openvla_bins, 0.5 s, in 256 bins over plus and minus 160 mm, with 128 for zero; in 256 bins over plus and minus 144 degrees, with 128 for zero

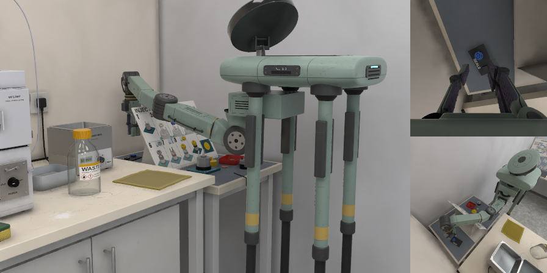R -340 -24 2263, 0 98 18, 65 13 -75, 40. Base. Camera 477, 0 -99 -16

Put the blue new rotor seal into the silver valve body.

128 132 128 128 128 128 86 128 128 128
